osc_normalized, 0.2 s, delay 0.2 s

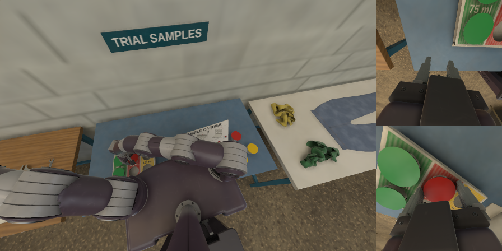R 325 281 57, 0 0 -100, 62 -78 0, 85. L 185 488 125, 0 0 -100, -26 -97 0, 42. Base. Camera 3 -15 923, 45 -15 -88, -30 -95 0

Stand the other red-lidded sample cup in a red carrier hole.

[0.000, 0.000, 0.000, 0.000, 0.000, 0.000, -0.80, 0.000, 0.000, 0.000, 0.000, 0.000, 0.000, 0.11, 0.000, 0.000, 0.000]
